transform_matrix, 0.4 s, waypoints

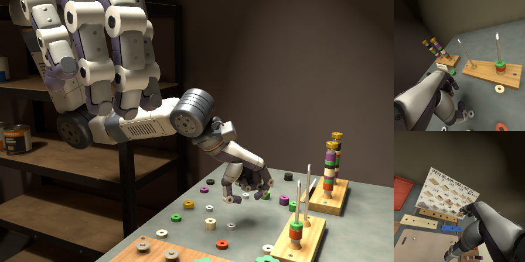R 633 53 355, 0 0 -100, 100 0 0, 96, tips 15 -12 123, 21 106 124, 4 106 125, -13 107 122, -28 104 102. L 437 484 52, 11 -3 -99, -32 -95 0, 18, tips 17 -24 106, 17 -70 108, 6 -44 74, -10 -40 66, -21 -39 59. Camera 870 -72 387, -70 67 -25, 69 72 0
right matrix: -0.001 1.000 -0.001 0.633 1.000 0.001 0.001 0.053 0.001 -0.001 -1.000 0.355; gripper: 0.096; thumb: 0.015 -0.012 0.123; index: 0.021 0.106 0.124; middle: 0.004 0.106 0.125; ring: -0.013 0.107 0.122; little: -0.028 0.104 0.102
left matrix: 0.940 -0.324 0.105 0.437 -0.322 -0.946 -0.034 0.484 0.111 -0.002 -0.994 0.052; gripper: 0.018; thumb: 0.017 -0.024 0.106; index: 0.017 -0.070 0.108; middle: 0.006 -0.044 0.074; ring: -0.010 -0.040 0.066; little: -0.021 -0.039 0.059

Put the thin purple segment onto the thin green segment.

right matrix: 0.000 1.000 0.000 0.633 1.000 0.000 0.000 0.053 0.000 0.000 -1.000 0.356
left matrix: 0.963 -0.268 0.000 0.280 -0.268 -0.963 -0.003 0.529 0.001 0.003 -1.000 0.035; gripper: 0.017; thumb: 0.017 -0.024 0.107; index: 0.017 -0.070 0.107
